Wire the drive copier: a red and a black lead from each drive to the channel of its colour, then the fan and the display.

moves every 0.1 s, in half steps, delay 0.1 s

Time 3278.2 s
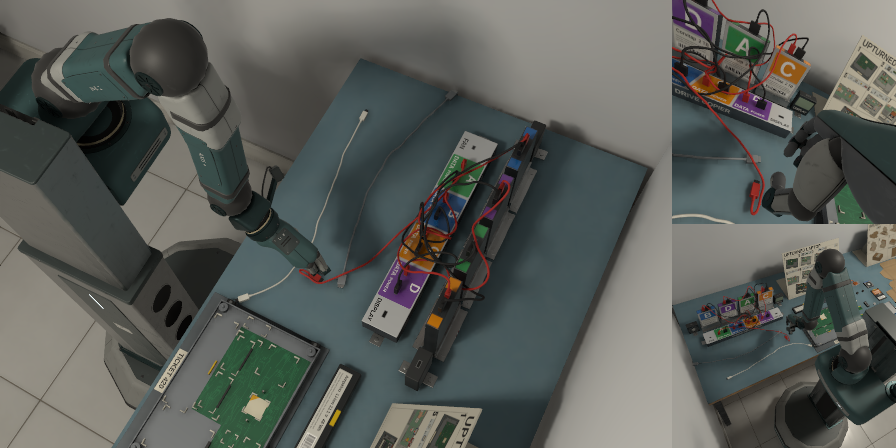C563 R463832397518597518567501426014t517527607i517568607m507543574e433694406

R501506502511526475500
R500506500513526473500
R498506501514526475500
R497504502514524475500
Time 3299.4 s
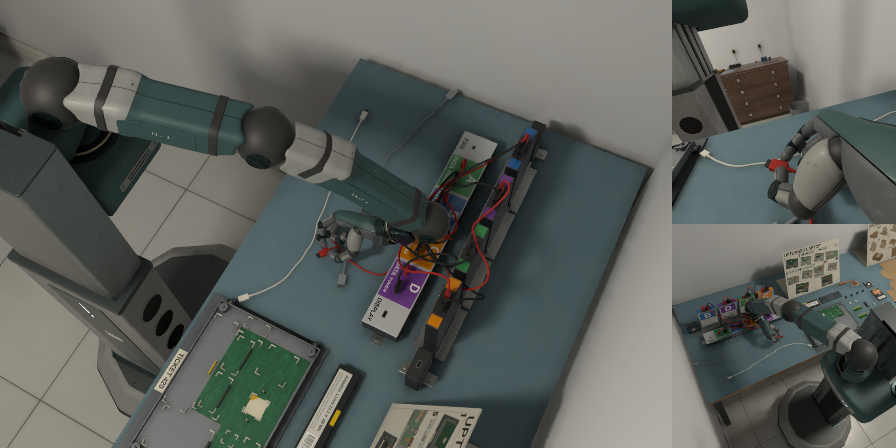C563 R467847406436564457445501583002t517535607i518559608m506546563e452758419

R483496490
R493498498500500497500
hold
hold
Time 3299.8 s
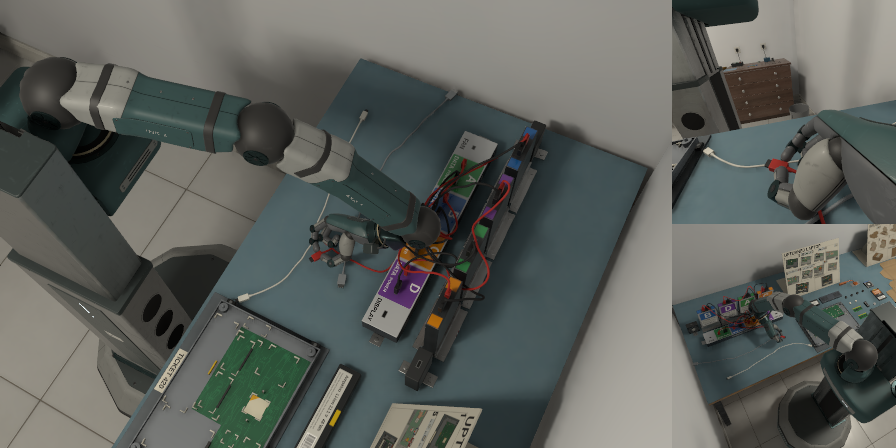C563 R465847405438567459445500583002t517535607i518559608m506546563e452753417

R495500496503500498500
R491500494504500495500
R494500495
R498500497
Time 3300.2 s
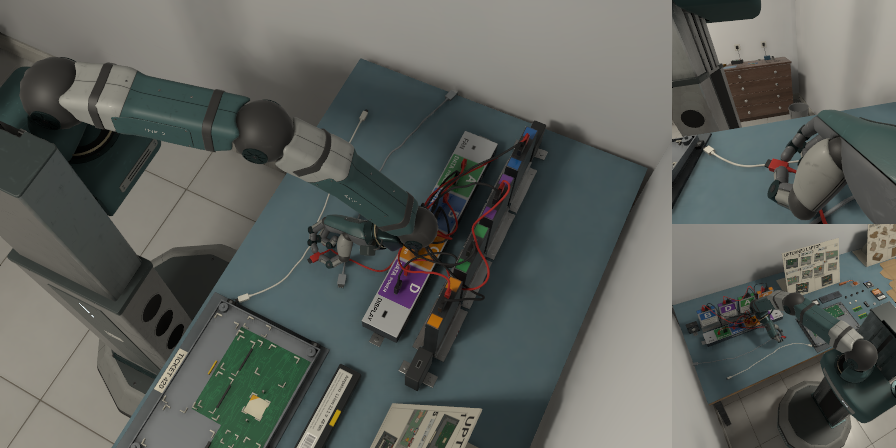C563 R464847404440569460444500583002t517535607i518559608m506546563e452751416

hold
hold
R496500498502500499500
R492500496503500498500
hold
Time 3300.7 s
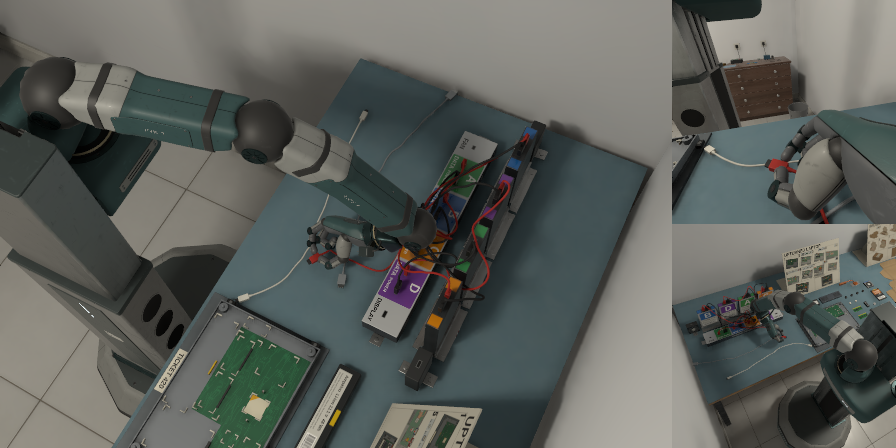C563 R464847404440570460445500583002t517535607i518559608m506546563e452749416

hold
hold
R496498498500500497500
R492498496502500496500
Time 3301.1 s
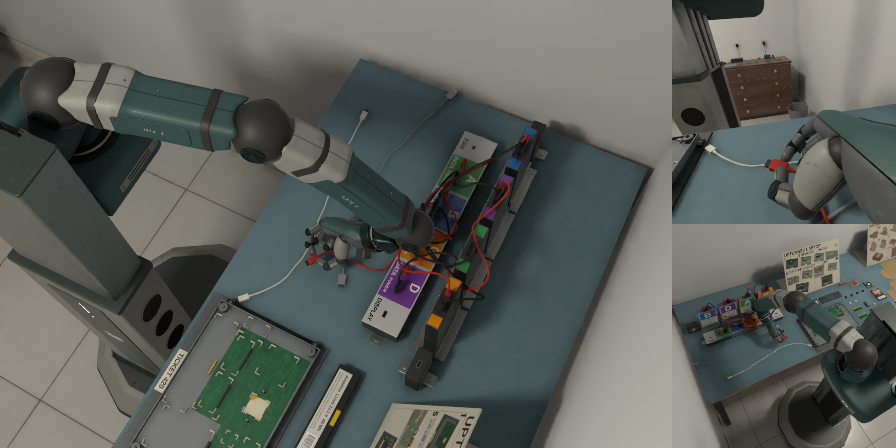C563 R463847403441570461444500583002t517535607i518559608m506546563e452748415

R494500495
hold
R500500500
hold
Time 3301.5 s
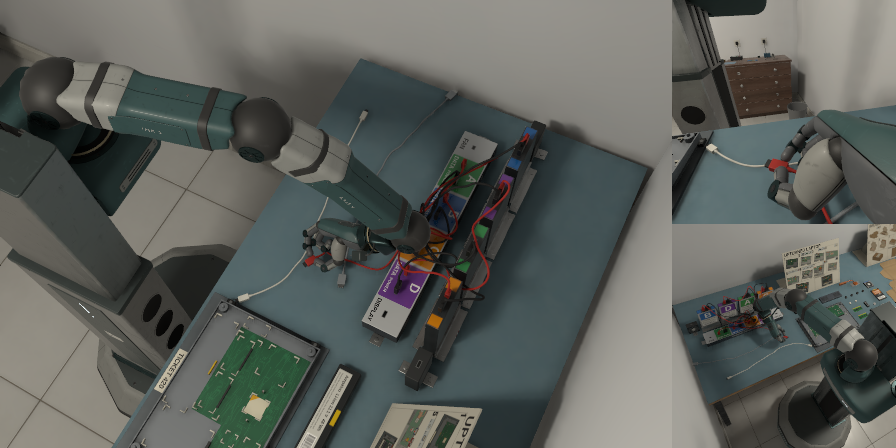C563 R462847403442572461444500583002t517535607i518559608m506546563e452747415

hold
R496500498502500499500
R494500495502500496500
hold
hold
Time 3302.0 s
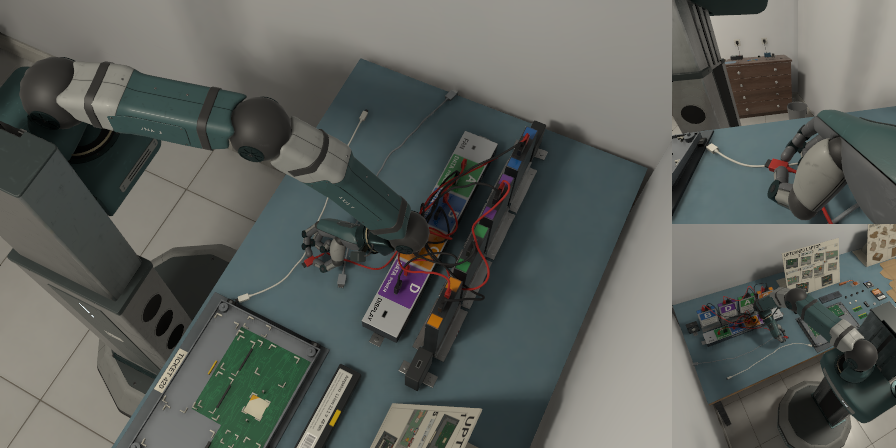C563 R461848402443573462444500583002t517535607i518559608m506546563e452745414

hold
R495500496502500499500
R491500494
R492498496502500499500
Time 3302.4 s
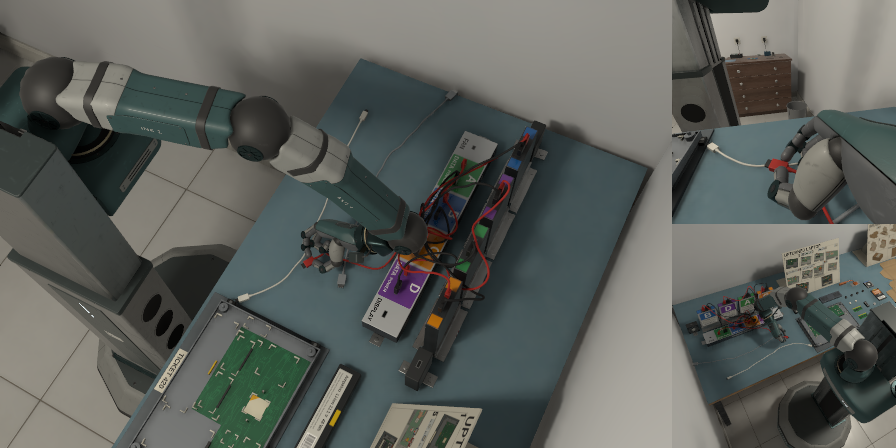C563 R461847402444574463444500583002t517535607i518559608m506546563e451744413

hold
hold
hold
R496500498500500497500
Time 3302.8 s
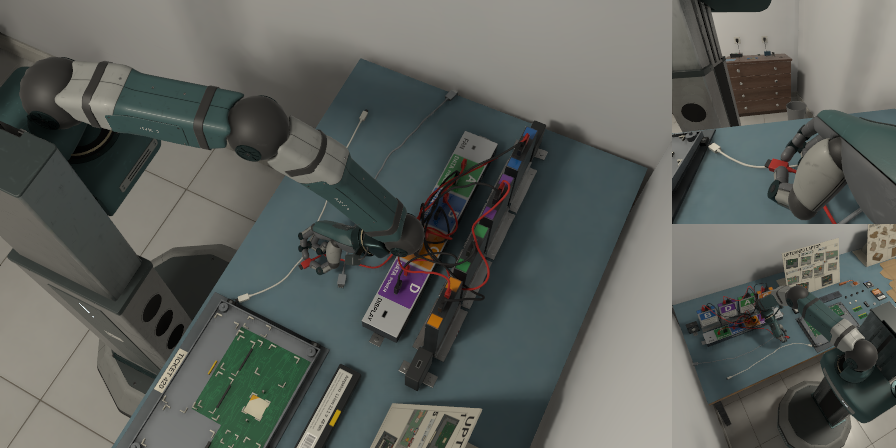C563 R460847401444574463445500583002t517535607i518559608m506546563e451744413

R494500495502500496500
hold
hold
R498500501
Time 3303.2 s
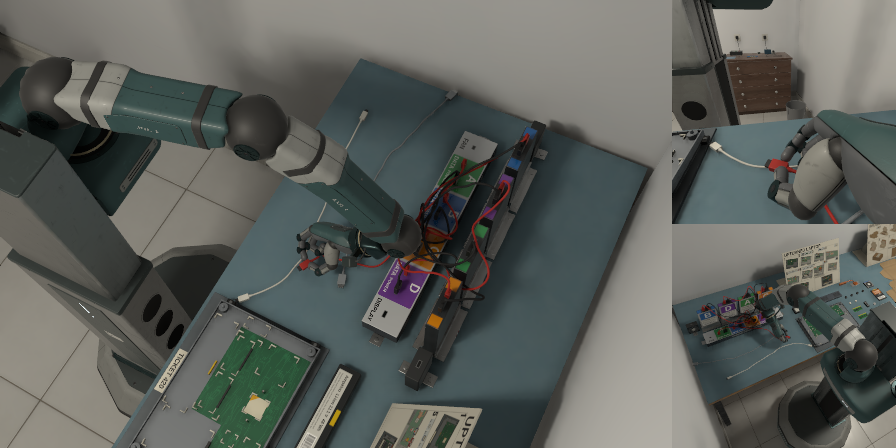C563 R459847401445575464444500583002t517535607i518559608m506546563e451742412

hold
hold
R496500498502500499500
R494500495
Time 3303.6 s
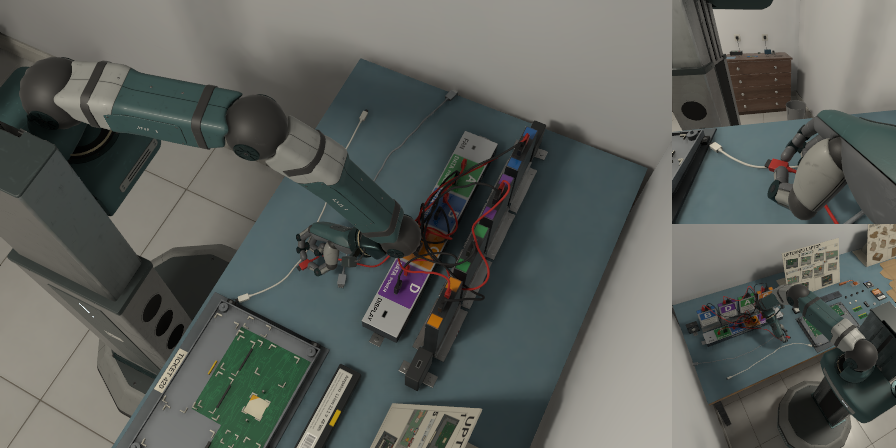C563 R459847401445576464444500583002t517535607i518559608m506546563e451741412

R494500495500500497500
hold
hold
hold
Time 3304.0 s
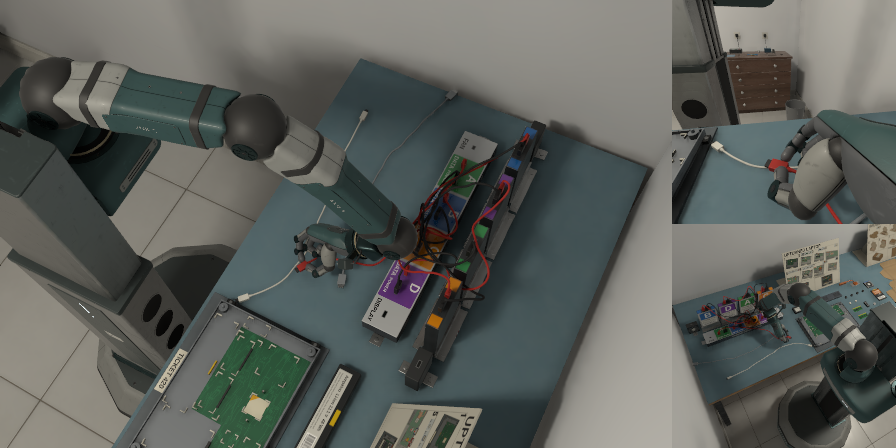C563 R458848400446576464445500583002t517535607i518559608m506546563e451740412

R496498498502500499500
R494498495
R495500496502500499500
hold
hold
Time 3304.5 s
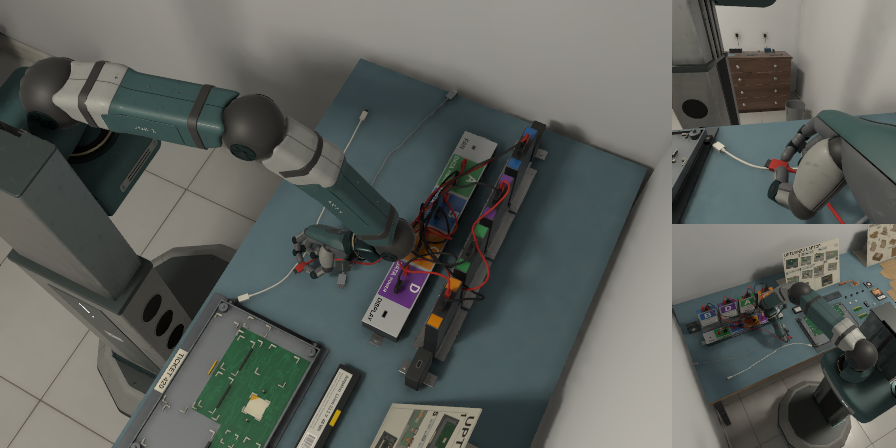C563 R457848399447577465445500583002t517535607i518559608m506546563e451739411

hold
R495500496500500497500
R492500496502500496500
R495498496
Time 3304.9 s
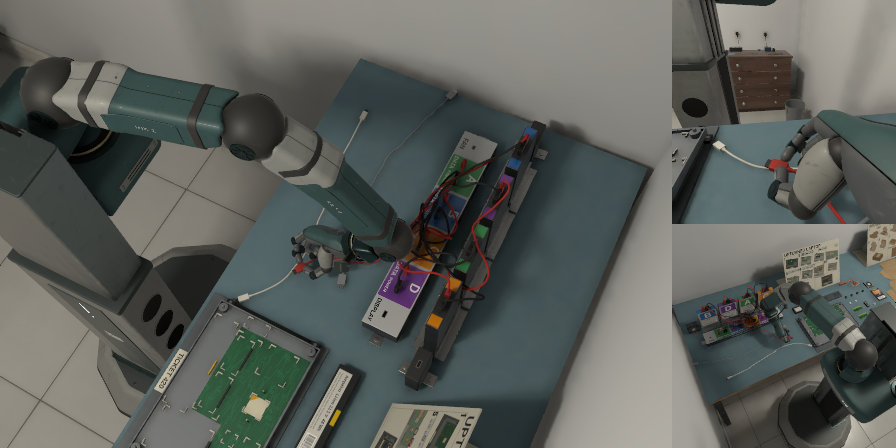C563 R456848399448578465445500583002t517535607i518559608m506546563e450738410

R499498498
hold
hold
R496500498502500499500
R492500496
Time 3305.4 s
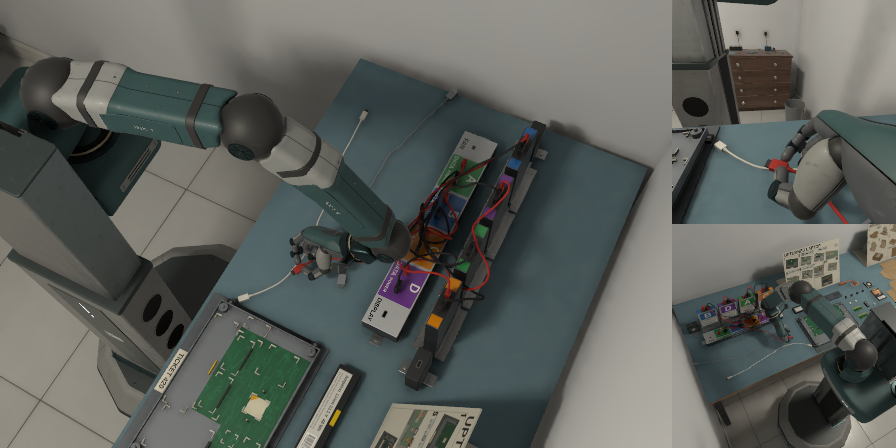C563 R456847399448578466445500583002t517535607i518559608m506546563e450737410

R494500495502500499500
hold
hold
hold
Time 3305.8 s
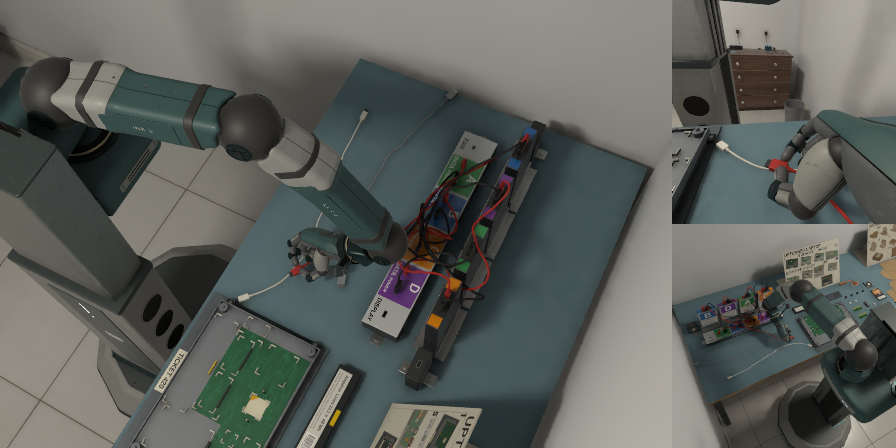C563 R455848398449579467445499583002t517535607i518559608m506546563e450737409

R494500499500500497500
R490500497
hold
hold
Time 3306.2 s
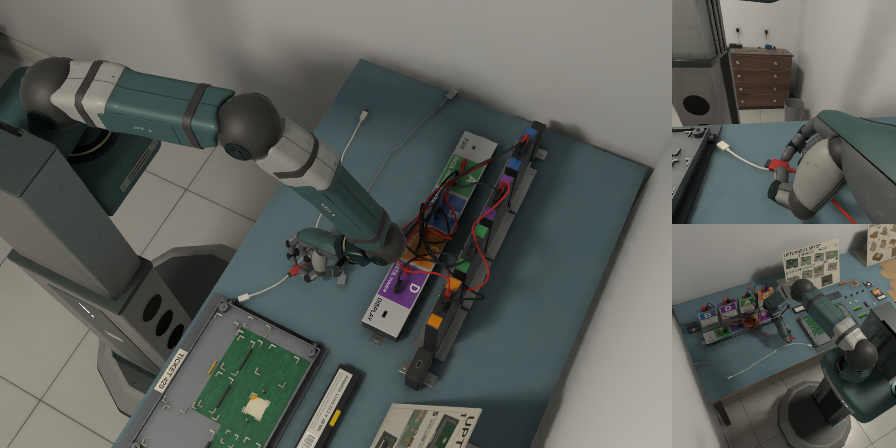C563 R454848398450580467445500583002t517535607i518559608m506546563e450735408

hold
R494498499
R490498500500502500500
R490500500
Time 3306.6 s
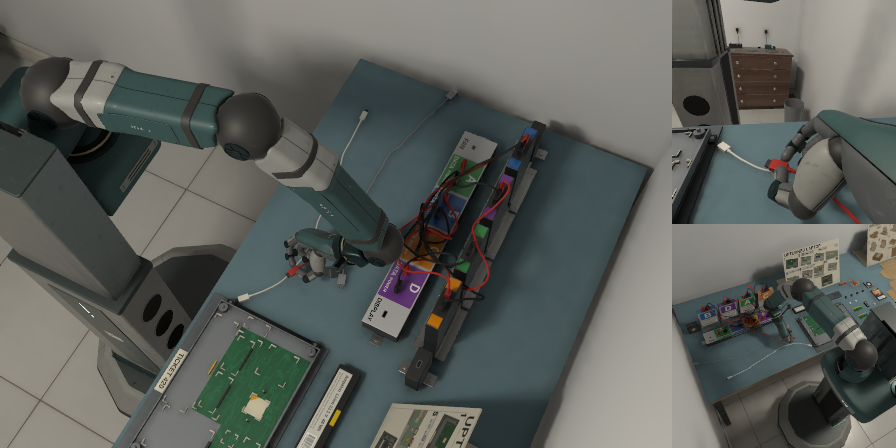C563 R453847397450580467445500584002t517535607i518559608m506546563e449735408

hold
hold
hold
R487500502500502503500
R474500502498504504500
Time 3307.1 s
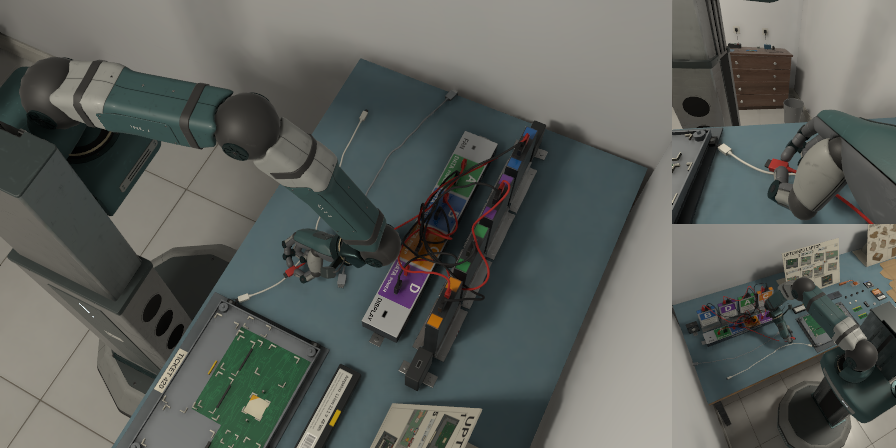C563 R452848398450580467445500584002t517535607i518559608m506546563e449734408

R478500501
hold
hold
hold
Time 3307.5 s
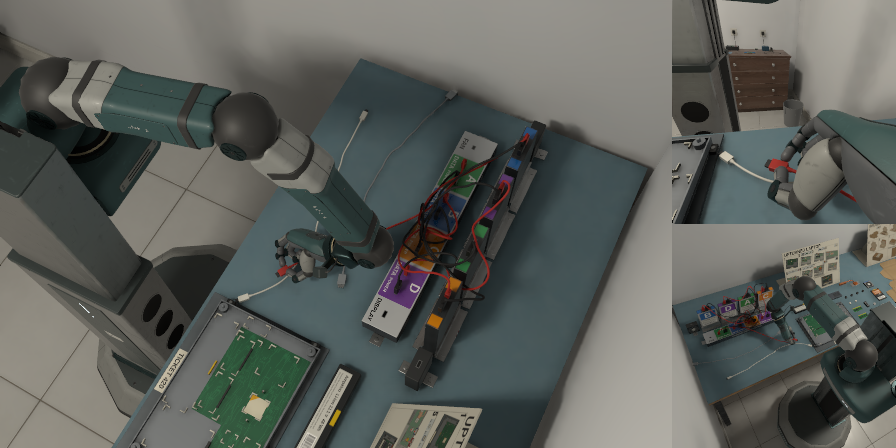C563 R449848398448579468447500585002t517535607i518559608m506546563e449733407

hold
R486500501498502501500
R474500502498504504500
R480498503
R493498500498502501500
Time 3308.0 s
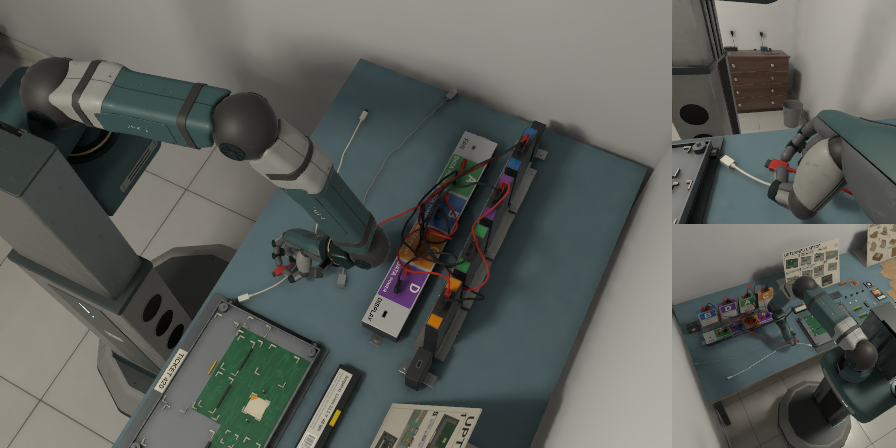C563 R445848398446578468449499586002t517535607i518559608m506546563e448732407

hold
hold
R484500502500502503500t502506496i501495498
R474500505498504504500
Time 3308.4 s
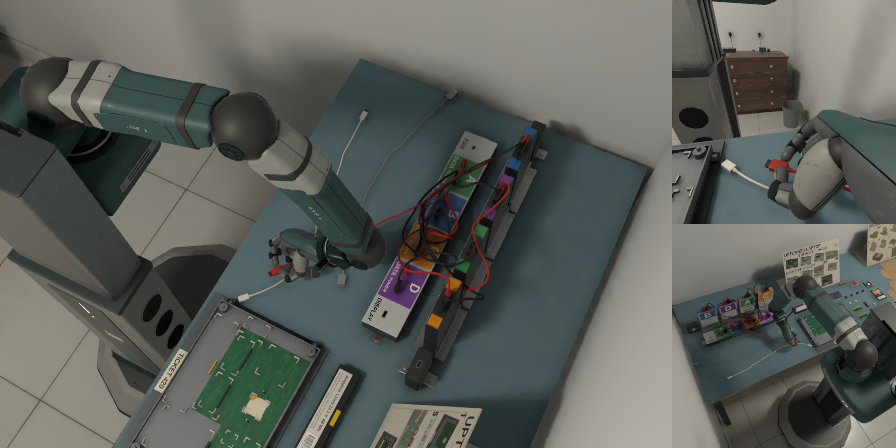C563 R445847398445577468449500586002t517535607i518559608m506546563e448732406

R480500503
hold
hold
hold
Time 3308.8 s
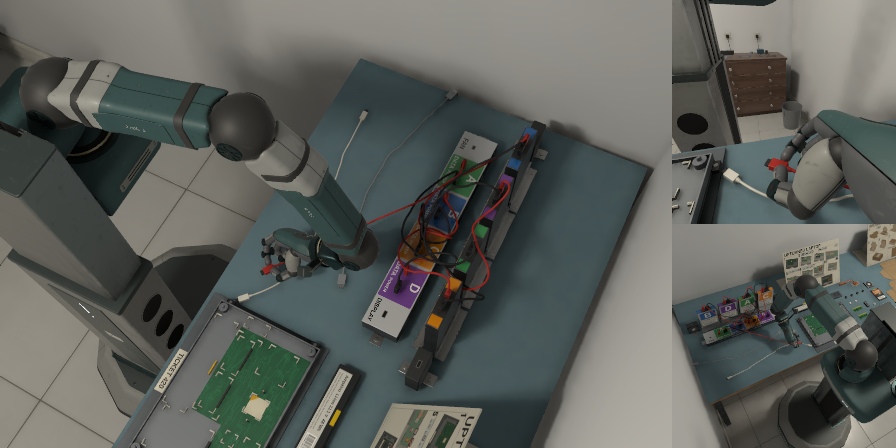C563 R441847399444576468451500587002t518535606i518560609m506546563e448731406

R487500502498502501500
R476500505498504504500
R482500503
hold
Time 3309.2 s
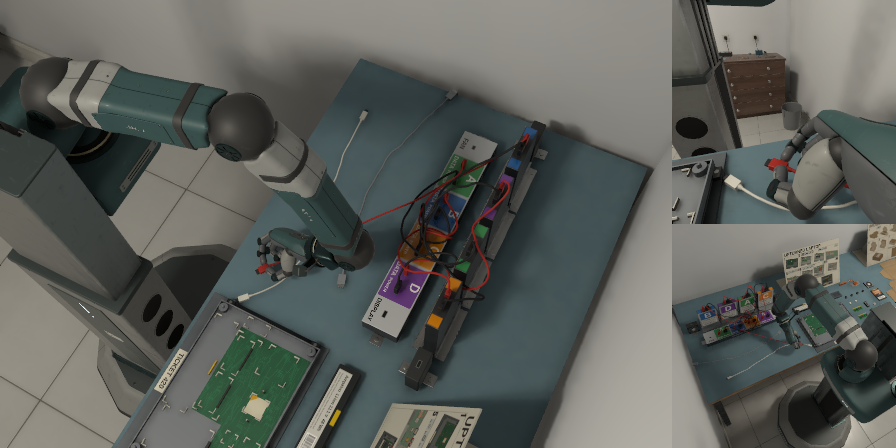C563 R438847399442575469452500588002t518535606i518560609m506546563e448731405

R498500501
hold
R498500501
R491500502
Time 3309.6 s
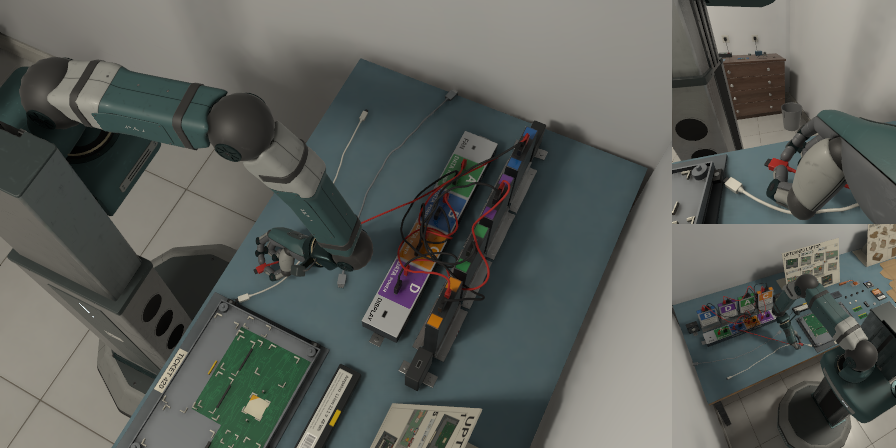C563 R438847399442575469452500588002t518535606i518560609m506546563e448731405

R482500503498502501500t500506497i501495497
hold
R493500500
R497500500
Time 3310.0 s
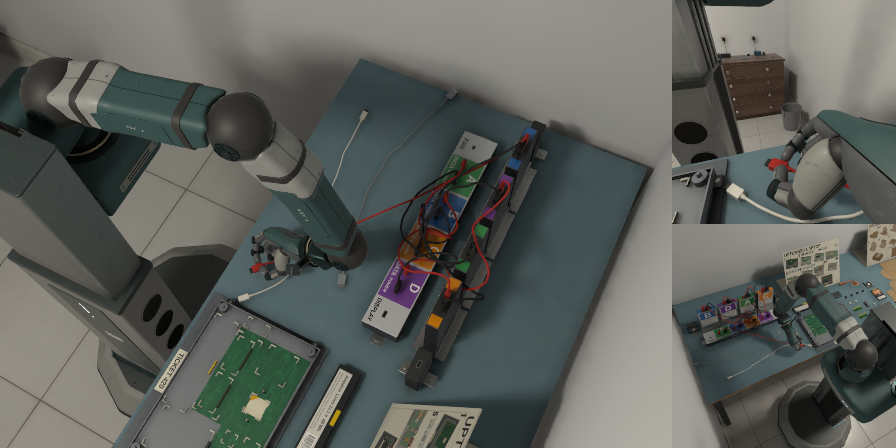C563 R435848400441575469453500588002t518535606i518560608m506546563e448730405

hold
R503498500
R516500498502498499500
R529500496502496496500
R535500494504494495500
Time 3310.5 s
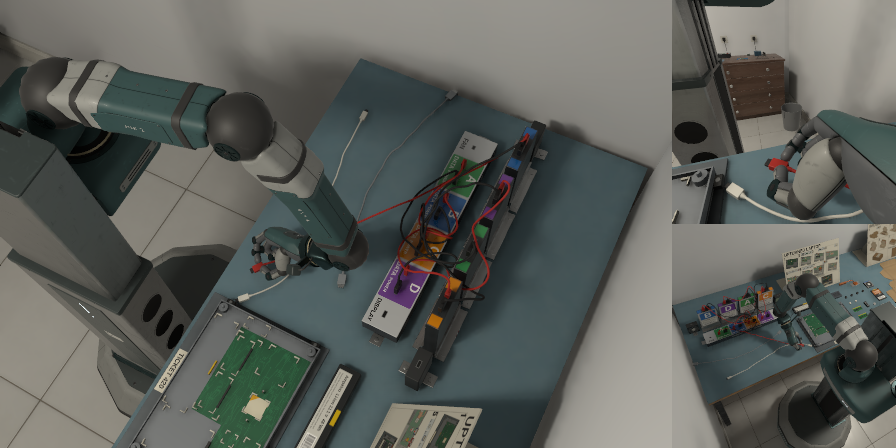C563 R438847399442575469452500588002t518535606i518560608m506546563e448731405

R534500495504494495500
R520500497
hold
hold
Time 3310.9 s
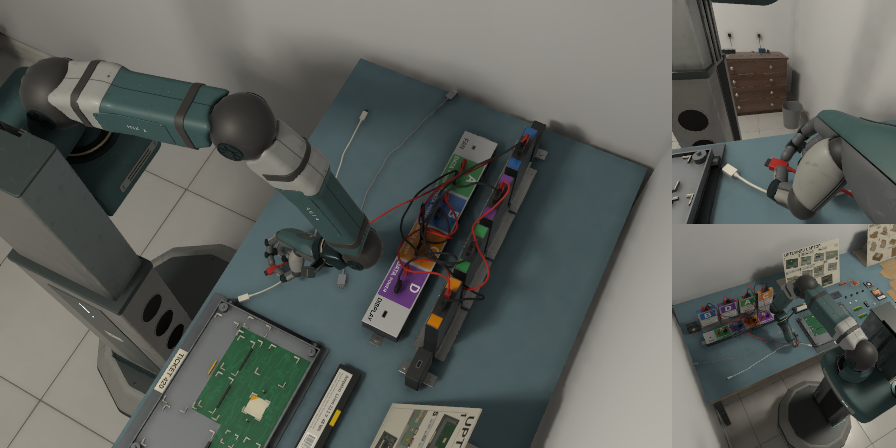C563 R443848398445577468450500586002t518535606i518560608m506546563e448732406

hold
R512492509488502491500
R523482520480502483500
R527474530475504476500t500505498i501494497
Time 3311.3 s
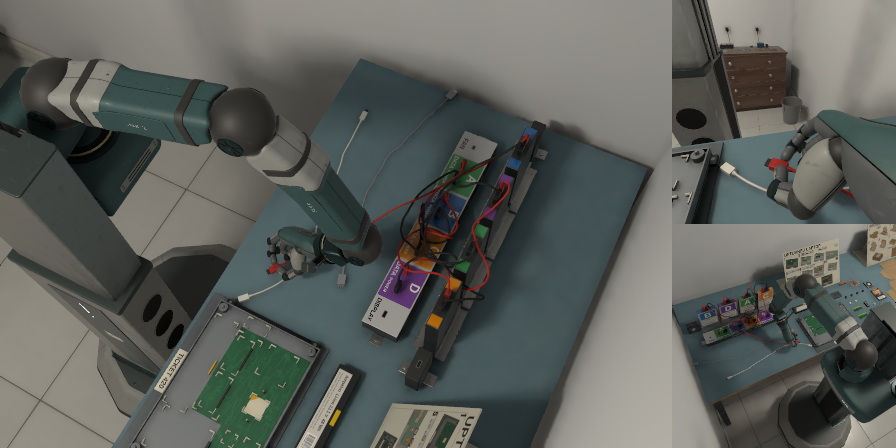C563 R446846400449578463451509587002t518535606i518560608m506546563e448727409

R527472532475506474500
R527472532477506472500
R527472532478506471500
R527470532480508467500
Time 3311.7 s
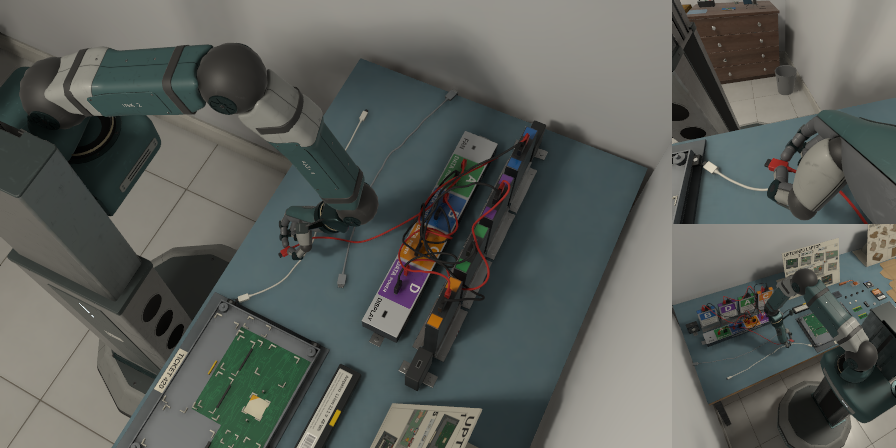C563 R452840407464579451459534585002t517535606i518560608m506546563e446712418

R527470532482508466500
R530472533486508465500
R530472533489506466500
R530472533491508464500
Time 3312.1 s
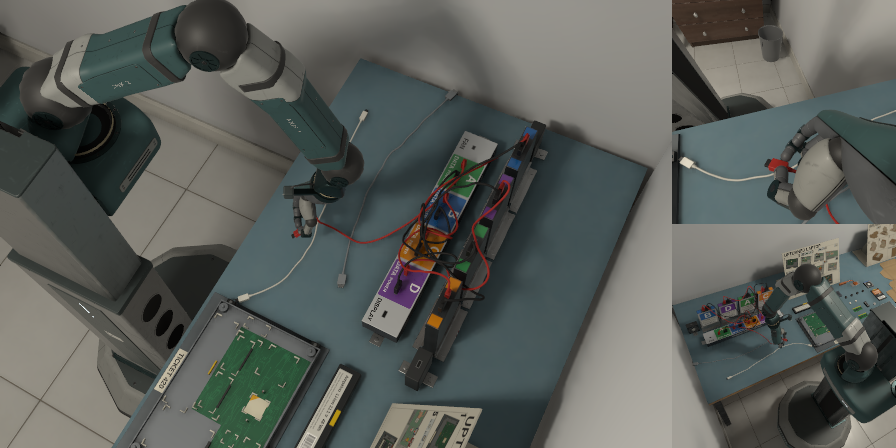C563 R459834415481580443474552582002t517535606i518560608m506546563e441699426

R528474534492508463500
R529476536495508464500
R531478534495508464500
R531478534498510464500
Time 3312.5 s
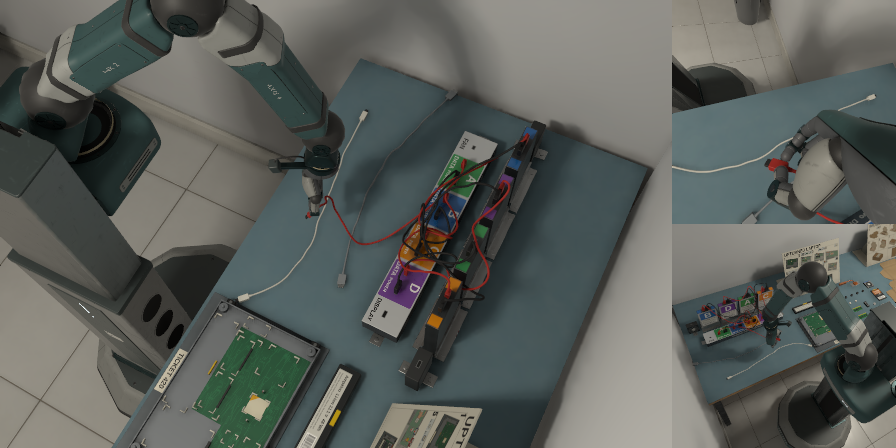C563 R466829422499580440495560580002t517535606i518560608m506546563e434690432

R529478536500510463500
R530480537502508463500
R532480539504508462500
R530482540507510462500
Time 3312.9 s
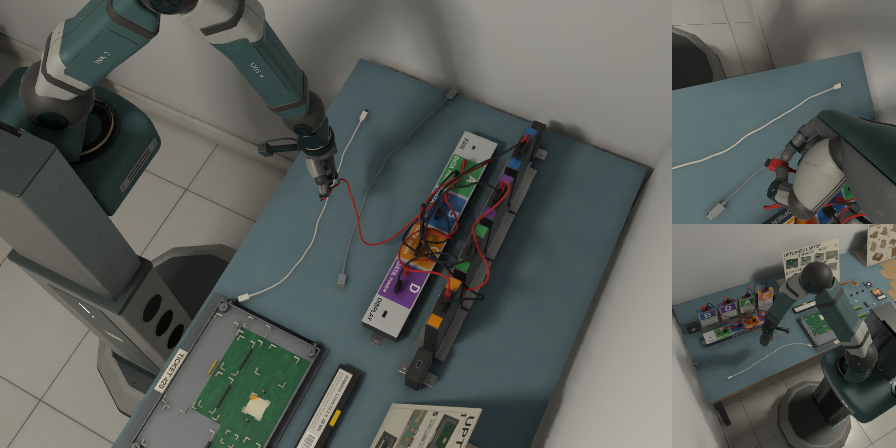C563 R474824430517579440517557580002t517535606i518560608m506546563e429684437

R529484538508508464500
R529486538508508464500t501507497i501493497
R532486539511508464500t501506497i501494497
R530486540512506463500
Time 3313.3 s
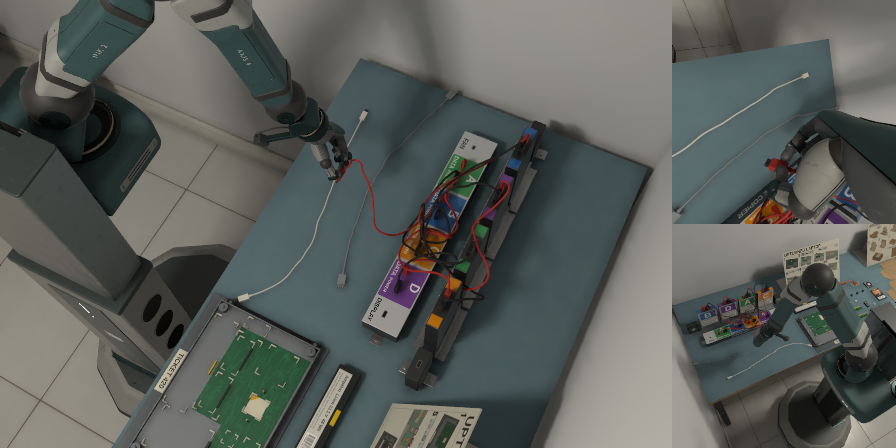C563 R481821438533576444536545582002t517535606i518559608m506546563e428683440

R530486540514506465500
R529488538515506466500t501507497
R529488538516504465500t501506498
R525486536516504465500t501507497
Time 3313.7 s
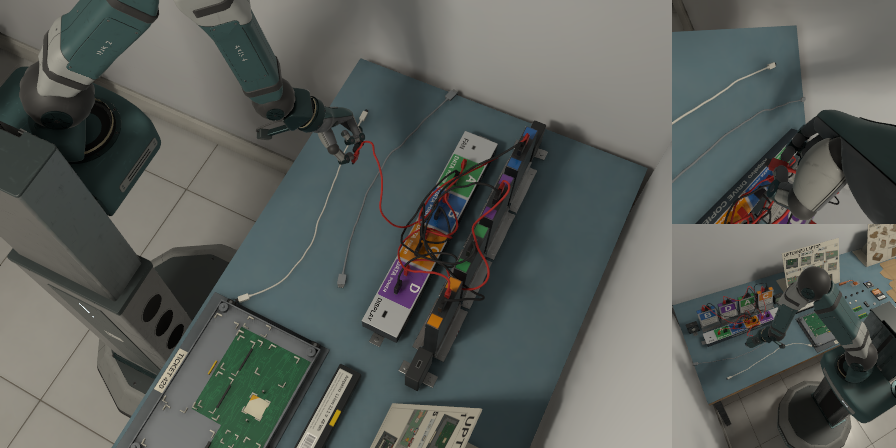C563 R488818446550571450549525584002t517535606i518560608m506546563e429685444

R521484534516502468500t501508496i501492495
R512490523512502479500t501509495i502491495
R504496509t501510494i502490494
Rt500507496i501493496
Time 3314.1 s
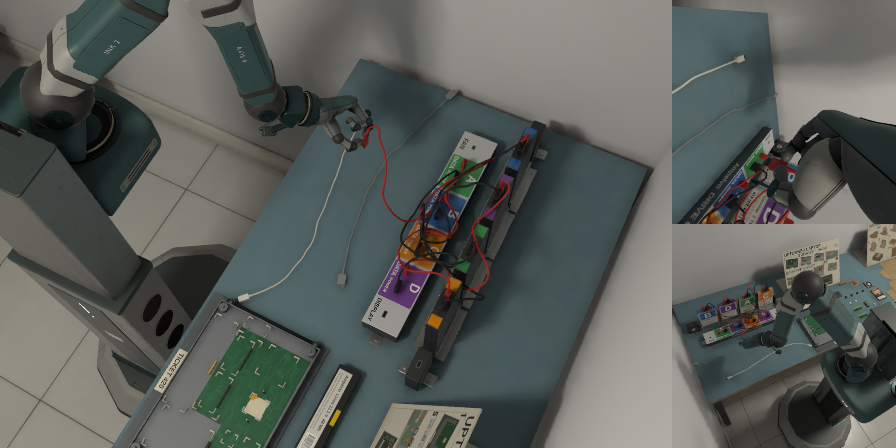C563 R491816451560566455553510584002t518535607i518560608m506546563e432688446

Rt501505497i501495497
hold
Rt500506497 B499500500
B493500500
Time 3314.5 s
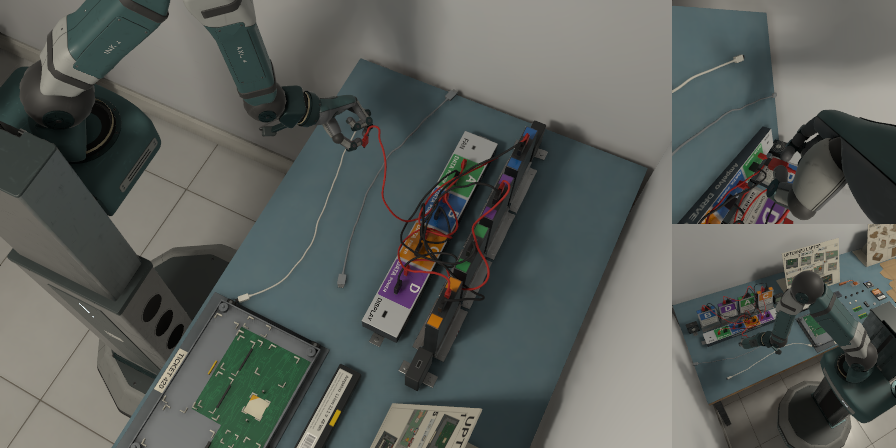C563 R491816451560566455553510584002t518535606i519559608m506546563e431688446

R500500500 B481500500
B466500500
B454500500
B445500501
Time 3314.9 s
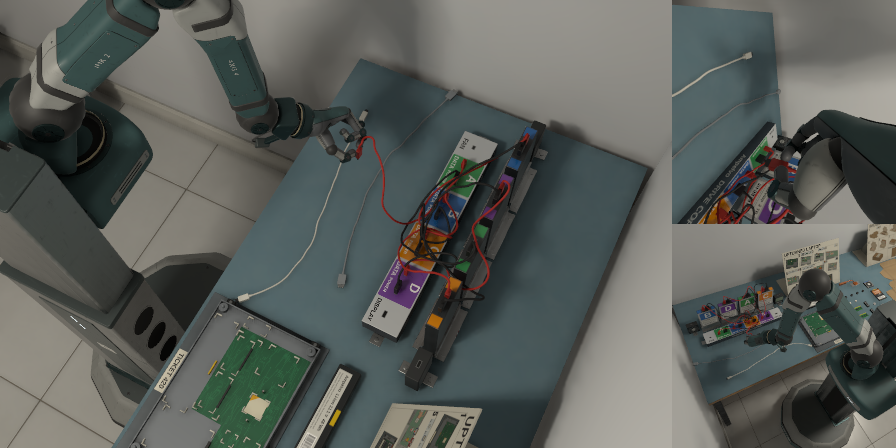C563 R485816440560566455553510584002t517535606i519560608m506546563e426688435

B440500501
B438500501
B440500500
B445500500
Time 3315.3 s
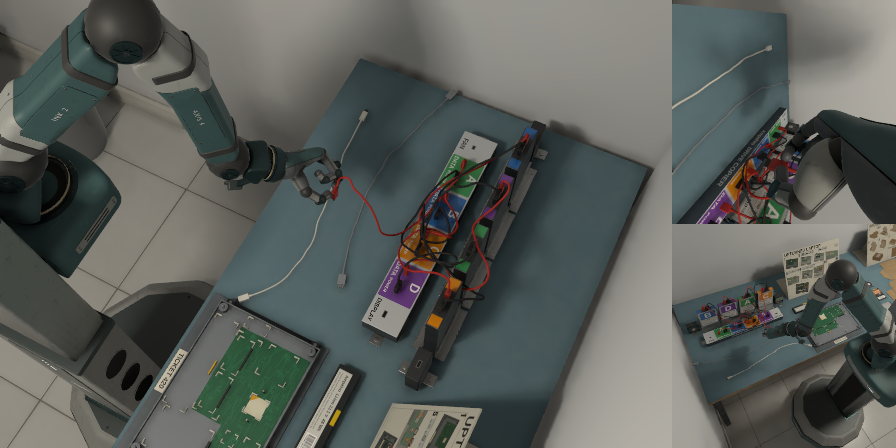C563 R473815417560566455553510584002t517535606i519560608m506546563e414688412

B454500500
B465500501
B479500501
hold
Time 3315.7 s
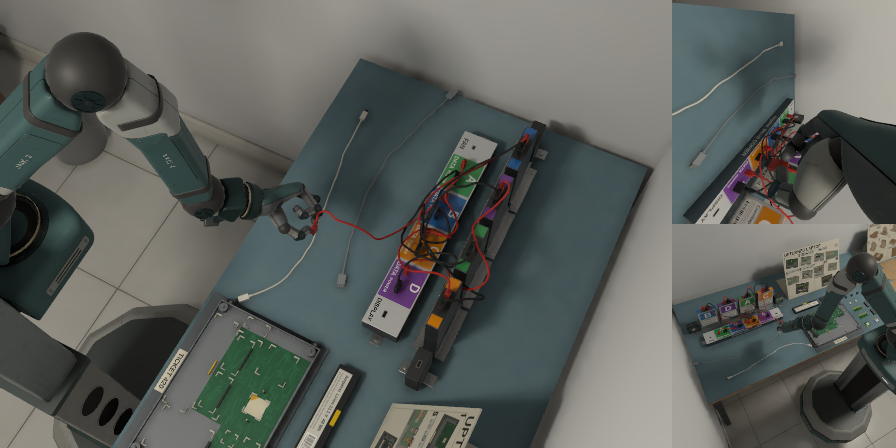C563 R466815403560566455552509585002t517535606i519560608m506546563e407688398

hold
hold
hold
hold
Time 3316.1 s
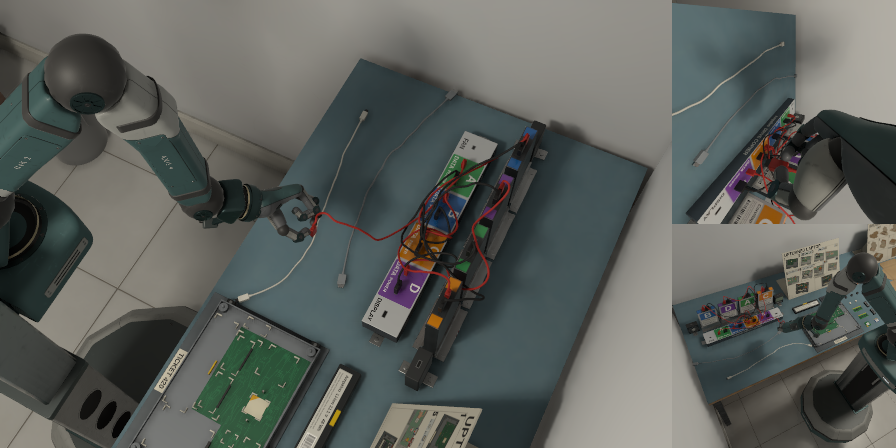C563 R466816403560566455552510585002t517535606i519560608m506546563e407688398

hold
hold
R507500512500498500500
R515500526500496500500
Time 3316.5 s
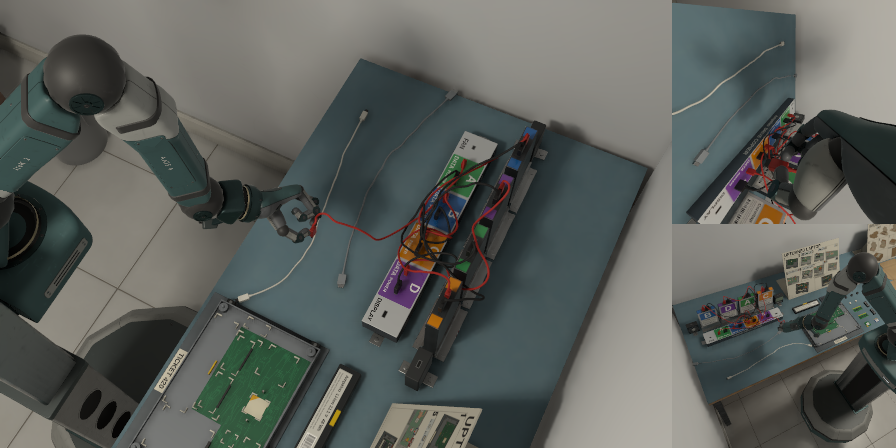C563 R467816404560566456552510585002t517535606i519560608m506546563e407688399

R522500543503494500500
R529500556503492500500
R537500570500488500500
R541500582500484500500
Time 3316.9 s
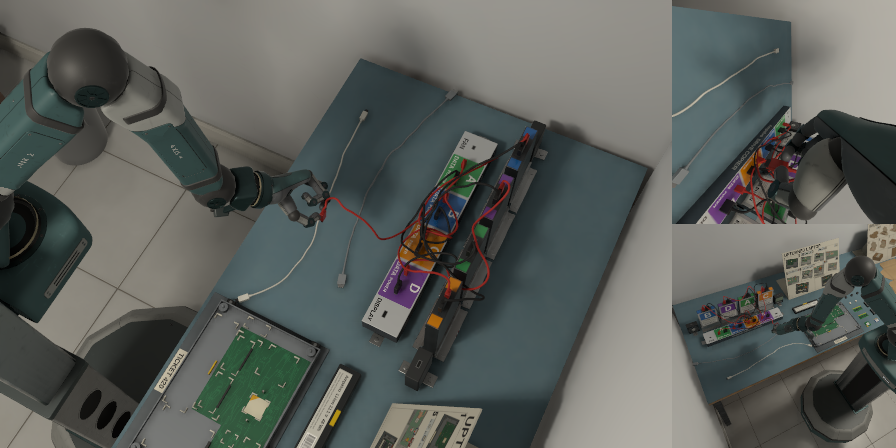C563 R473816415563567460546509588002t517535606i519560608m506546563e407690404

R544500589500484500500t502506497i501494497
R543500592500484500500t502507497i501493496
R545498594500486500500t502508496i501492496
R545498594500486500500t501510495i501491495
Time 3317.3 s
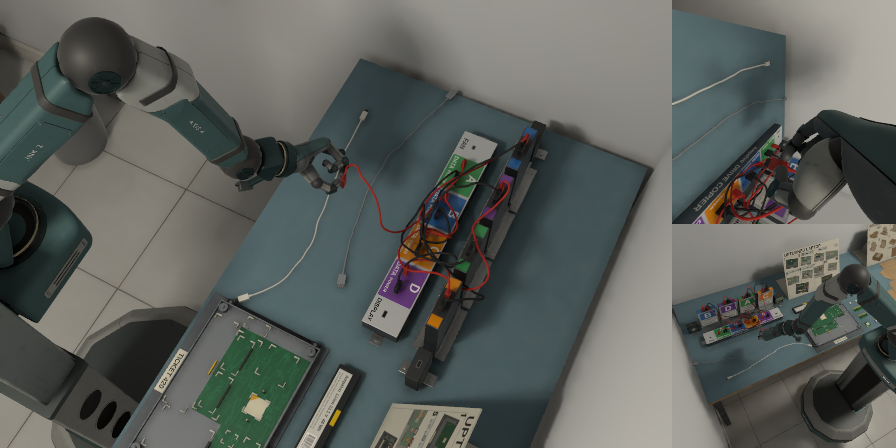C563 R483816434566567467536510593002t518535606i519560608m506546563e408694411

R545498594499486498500t501511494i501490494
R539500586498486497500t501512494i502489494
R523500555499490498500
R507500522
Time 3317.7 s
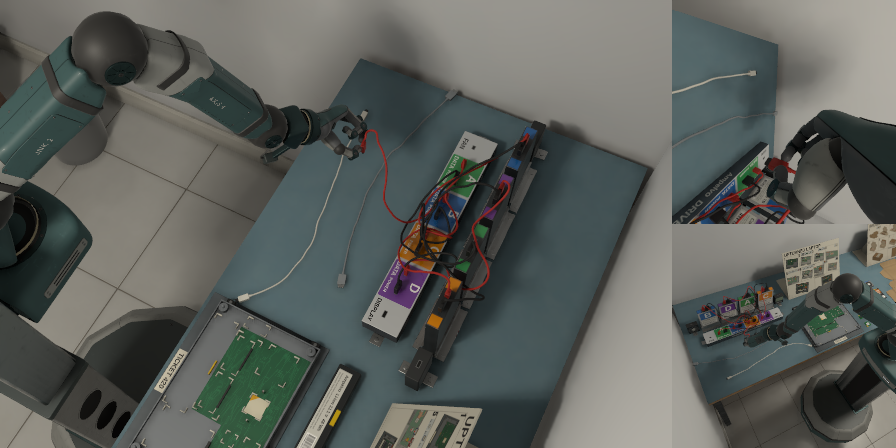C563 R491816450570566472528511595002t518535606i518560608m506546563e409699418

Rt501510495i502490495
Rt501507497i501493497m500500499
Rt501505497i501495497
hold
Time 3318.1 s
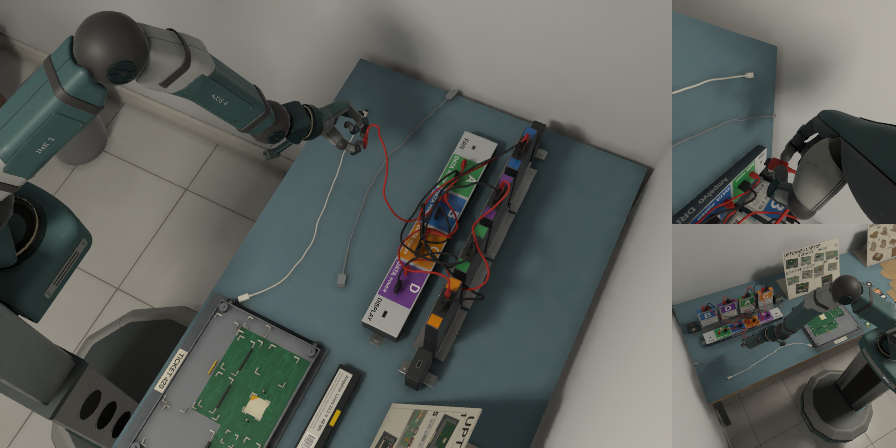C563 R491816451570566472528511595002t518535607i518560609m506546562e409699418

Rt500505497 B497500500
B487500500
R499498498 B473500500
B460500500
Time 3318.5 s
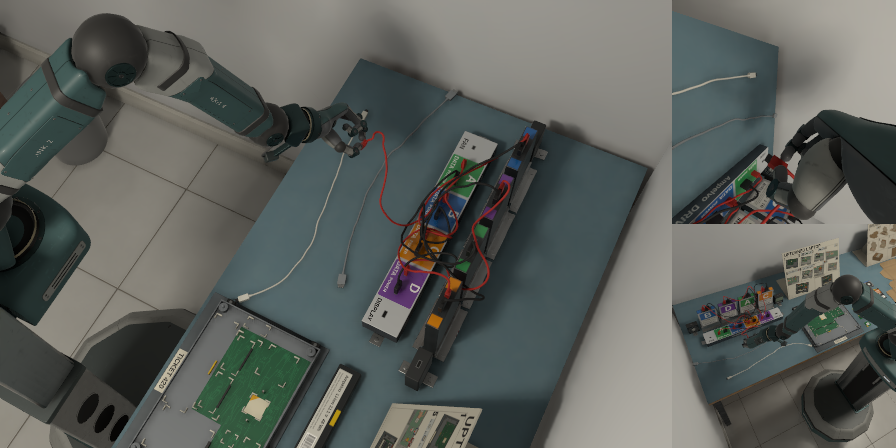C563 R489816447570566472528511595002t518535606i519559608m506545562e406699413

B449500500
B442500500
B438500500
B438500500
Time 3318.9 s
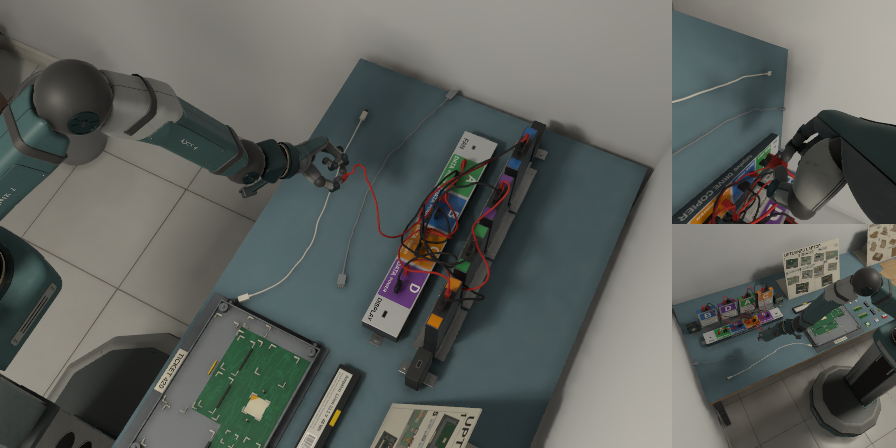C563 R478816425570566472528511595002t518535606i519559608m506545562e396699392

B442500500
B448500500
B458500500
B471500500
